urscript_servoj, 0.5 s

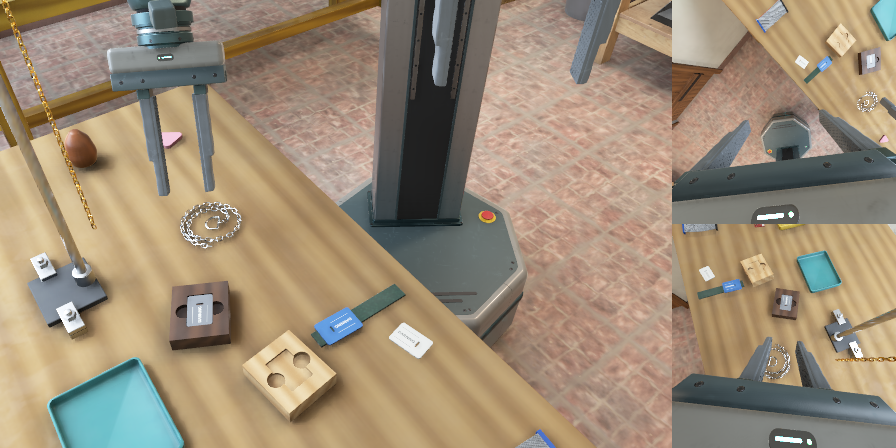R joints 24 71 -23 127 60 -78 37, 553 -422 104, 49 7 -87, 12 -99 -1, 44. L joints 104 6 -86 81 103 -97 76, 600 -64 290, 0 0 -100, 0 -100 0, 128. Torso joints 738. Camera 1134 -248 616, -70 2 -71, 2 100 0
servoj([0.4233, 1.2401, -0.4033, 2.2192, 1.0443, -1.3565, 0.6423]) # right
rq_move(167) # right
servoj([1.8198, 0.1123, -1.5055, 1.4211, 1.8013, -1.6974, 1.3325]) # left
rq_move(0) # left
set_torso([0.738])

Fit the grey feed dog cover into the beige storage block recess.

servoj([0.6576, 0.9488, -0.5451, 1.8926, 0.9124, -1.4323, 0.4689]) # right
rq_move(191) # right
servoj([1.8203, 0.1120, -1.5049, 1.4239, 1.8021, -1.6973, 1.3358]) # left
